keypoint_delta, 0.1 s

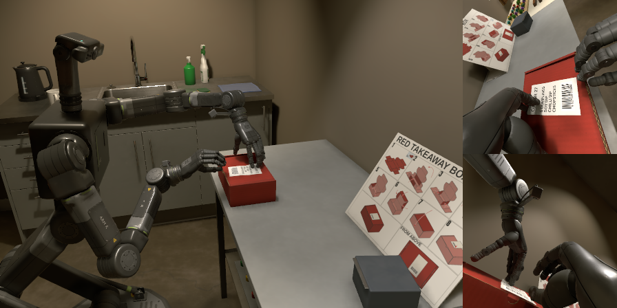R -57 561 1192, 92 34 19, 35 -94 -2, 18, tips 15 30 125, 21 63 125, 4 64 126, -13 63 121, -28 66 109. L 30 577 1273, -6 99 8, -58 -10 81, 96, tips 15 12 123, 20 -102 125, 3 -112 124, -13 -106 121, -28 -104 102. Base. Camera 1530, -1 40 92, 100 3 0

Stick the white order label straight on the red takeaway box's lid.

R501500500498505501501497500t500500500i500500500m500500500r500500500 L501509499498495501489502512t500500500i500495498m501512503r500500500l500500500 B500500500
